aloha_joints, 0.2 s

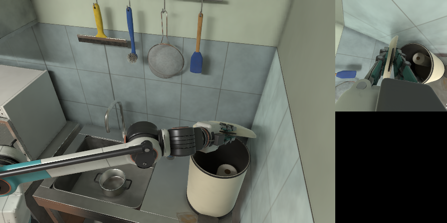R joints 39 15 82 47 43 15, 713 -391 539, 88 -7 -47, -47 -28 -84, 22. Torso joints 13. Camera 153 -650 1130, 55 53 -65, 70 -72 0
[0.684, 0.268, 1.423, 0.827, 0.758, 0.267, 0.18, 0.013]

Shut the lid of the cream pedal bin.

[0.776, 0.296, 1.511, 0.986, 0.964, 0.151, 0.18, 0.013]
